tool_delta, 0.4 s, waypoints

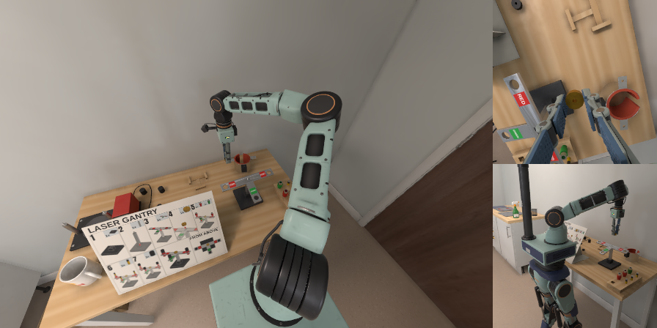R -93 551 589, -1 100 0, -30 -1 95, 28. Base. Camera 783, 0 71 70, 100 0 0

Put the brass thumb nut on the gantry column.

R446441449500500481472 B499500500
